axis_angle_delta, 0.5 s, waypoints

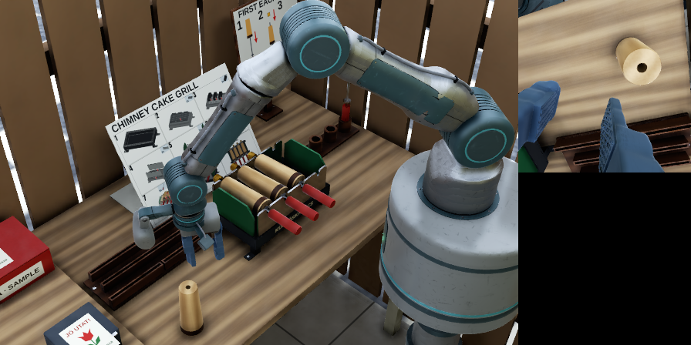R 532 280 181, 3 -10 -99, 80 59 -3, 44. Base. Camera -3 1202 1325, 29 -70 -65, -92 -38 0

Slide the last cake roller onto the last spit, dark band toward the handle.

position: 1.8 6.7 -0.9; rotation: 0.48 0.44 -0.76 8.6
base: 0.0 0.0 0.0
